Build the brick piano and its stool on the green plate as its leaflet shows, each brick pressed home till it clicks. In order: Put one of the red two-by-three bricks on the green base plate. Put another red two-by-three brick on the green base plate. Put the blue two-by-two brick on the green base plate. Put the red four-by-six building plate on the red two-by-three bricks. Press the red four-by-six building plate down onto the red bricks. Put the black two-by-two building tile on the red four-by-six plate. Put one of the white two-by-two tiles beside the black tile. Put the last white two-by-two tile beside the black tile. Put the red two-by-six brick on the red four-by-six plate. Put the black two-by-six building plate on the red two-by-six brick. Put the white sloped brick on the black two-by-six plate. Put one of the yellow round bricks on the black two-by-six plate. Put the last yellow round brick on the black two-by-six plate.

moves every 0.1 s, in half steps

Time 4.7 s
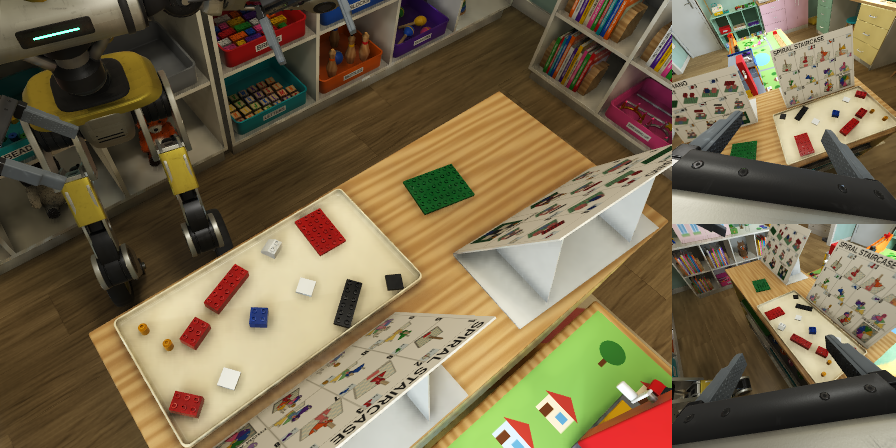C556 R408647374582557506520481404110e320671357 L497631420539553425409534477110e496657503

hold
R500504500 L500504500
R500518500e500518500 L500518500e500518500
R500534500e500534500 L500534500e500534500
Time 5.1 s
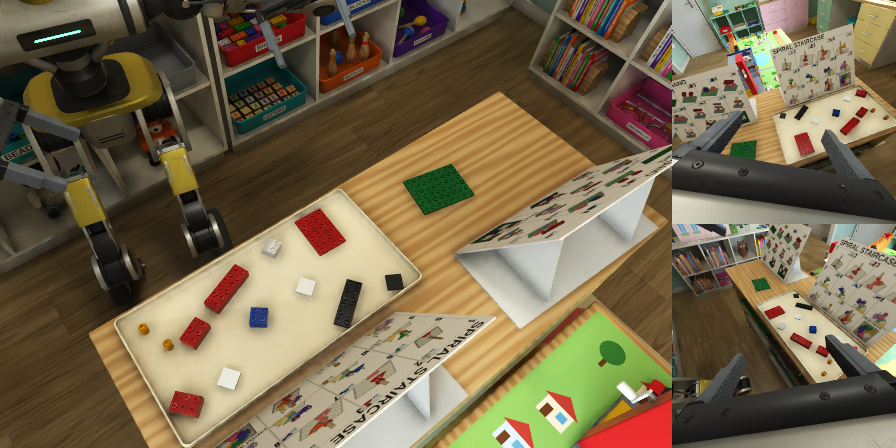C556 R408650374582557506520481404110e320673357 L497634420539553425409534477110e496659503

R500546500e496544502 L500546500e498546501
R500550500e495546504 L500550500e497552499
R500546500e499544503 L500546500e499548498
R500538500e502540499 L500538500e500538500
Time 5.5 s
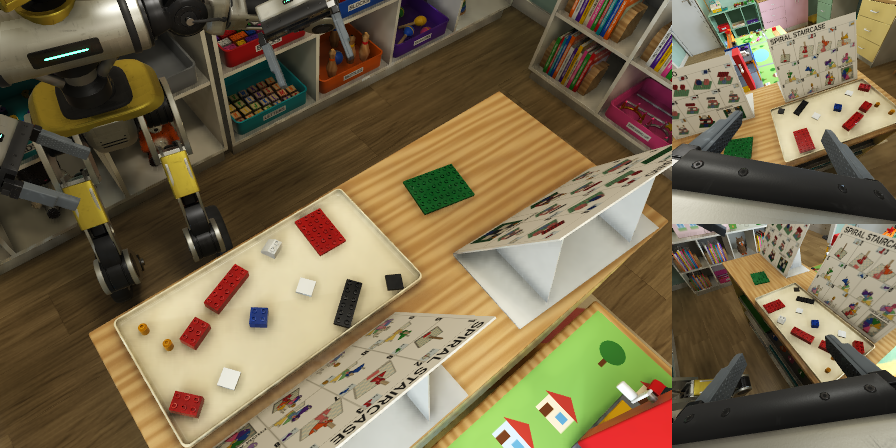C556 R408660374582557506520481404110e319683358 L497644420539553425409534477110e496670502

R500538500e502538499 L500538500e500536500
R500536500e502538499 L500536500e500536500
R500526500e506530495 L500526500e503524501
R500510500e506514493 L500510500
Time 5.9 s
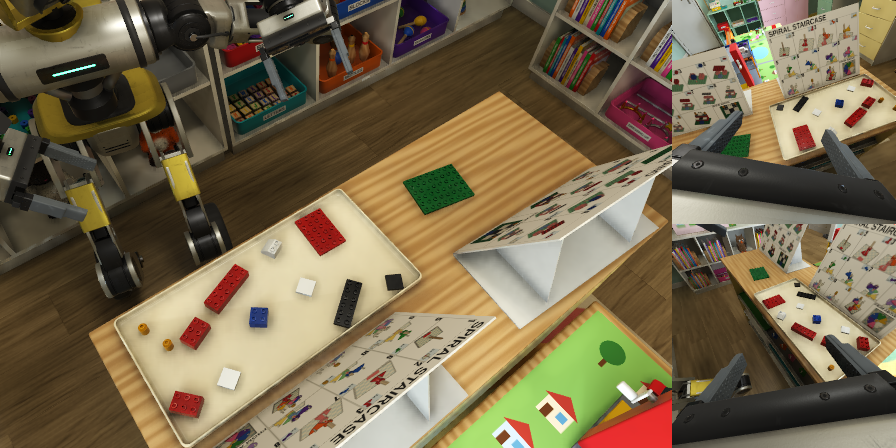C556 R408667374582557506520481404110e320691357 L497651420539553425409534477110e496677503

hold
hold
hold
hold
hold
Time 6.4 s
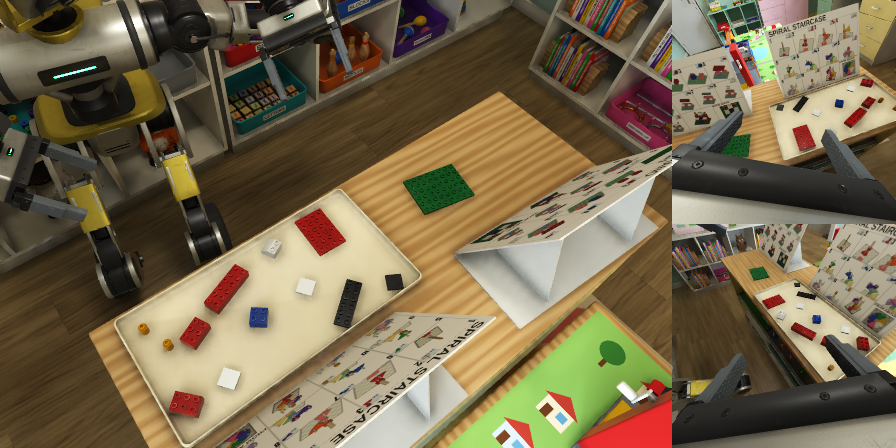C556 R408666374582557506520481404110e320691357 L497651420539553425409534477110e496677503

Le503510488
Le505516478
Le506518475
Le507518471
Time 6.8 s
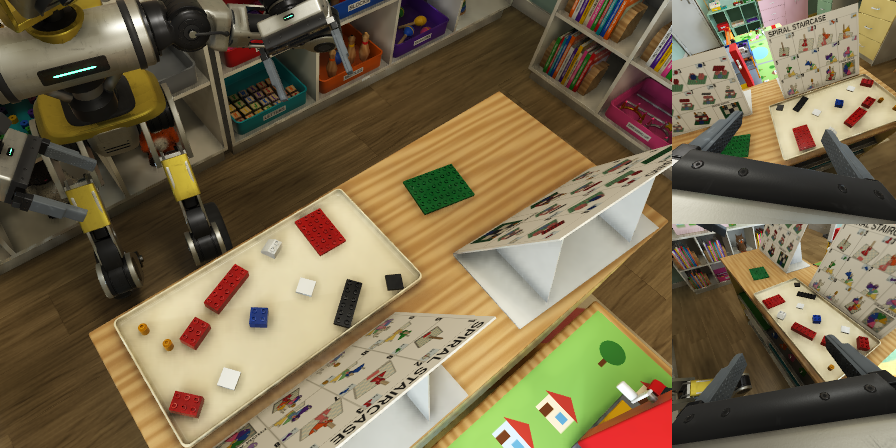C556 R408667374582557506520481404110e320691357 L497651420539553425409534477110e497679499

Le507518466
Le506518464
Le505520458
Le504520456
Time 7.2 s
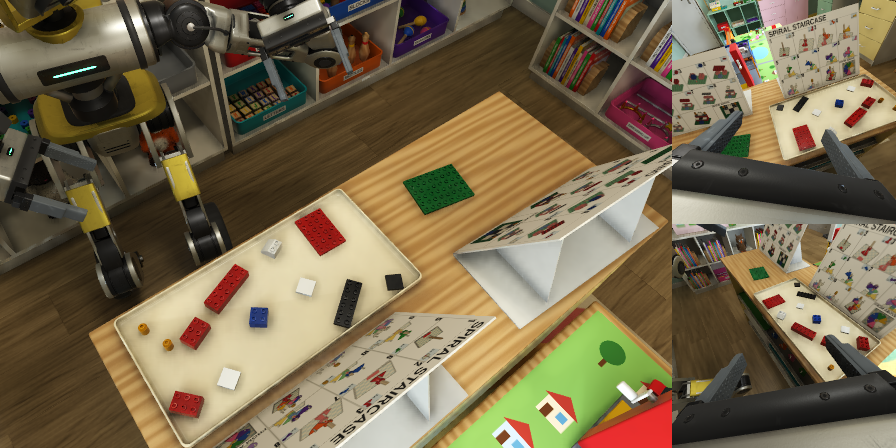C556 R408666374582557506520481404110e320691357 L497651420539553425409534477110e499683490

Le503514463
hold
hold
hold
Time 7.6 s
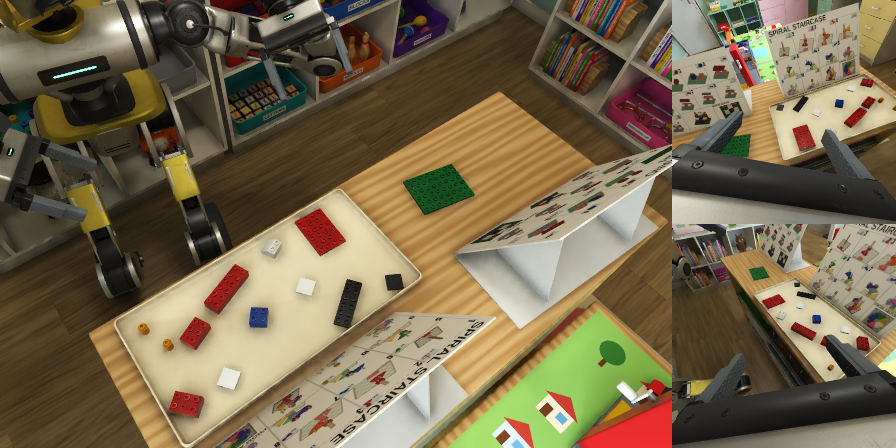C556 R408667374582557506520481404110e320691357 L497651420539553425409534477110e499685486

L492508486501504502460e499496512
L482514469501510506460e499490522
L471520456501514508460e501478530
L464526444501516508475e502468530
